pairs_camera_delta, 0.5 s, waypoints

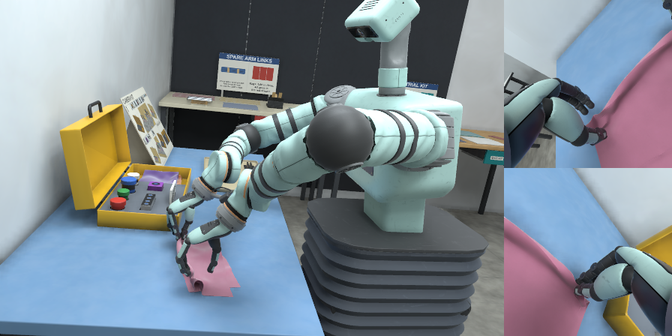R -179 165 1038, -11 95 28, -97 -5 -22, 0, tips 14 33 105, 20 41 105, 3 38 105. L -108 205 867, -11 96 28, 96 3 27, 34, tips 13 -16 105, 18 -63 105, 3 -63 105. Base. Camera 488, 11 -96 -28

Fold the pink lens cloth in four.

R: position x=+0 y=+0 z=+0 rotation rx=-0.1 ry=+0.5 rz=-0.2 thumb thumb_x=+0 thumb_y=+18 thumb_z=-7 index index_x=-3 index_y=-10 index_z=-4 middle middle_x=+1 middle_y=-5 middle_z=-3 | L: position x=-7 y=+15 z=+2 rotation rx=+0.0 ry=-0.4 rz=-0.5 grip=+1 thumb thumb_x=+0 thumb_y=+0 thumb_z=+0 index index_x=+0 index_y=+0 index_z=+0 middle middle_x=+0 middle_y=+0 middle_z=+0 | base forward=+0 left=+1 turn_left=+0.0
